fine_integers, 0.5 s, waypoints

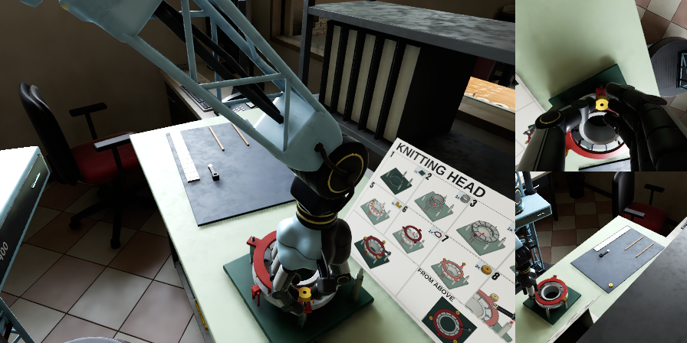R 657 -205 134, 0 0 -100, -96 27 0, 20, tips 0 -21 176, 30 16 178, 0 22 179, -30 16 177. Base. Camera 476 -516 632, 23 79 -57, 96 -28 0
65676,-20469,13440,-18913,25065,-35,1951,0,-2120,17626,3034,1602,17754,0,2161,17898,-3034,1561,17745,0,0,0

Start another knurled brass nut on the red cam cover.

65654,-20804,13215,-18916,25067,-34,445,0,-1778,17508,3034,1616,17749,0,1471,17699,-3034,1575,17740,0,-1,1
